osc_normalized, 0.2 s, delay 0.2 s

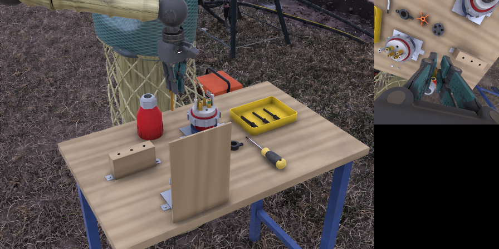R 666 -309 256, 0 0 -100, 3 -100 0, 11. Base. Camera 1724 -943 913, -71 45 -54, 55 84 -2

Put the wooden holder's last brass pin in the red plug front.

[-0.024, 0.303, 0.021, 0.008, -0.005, -0.056, 0.87, 0.000, 0.000, 0.000]
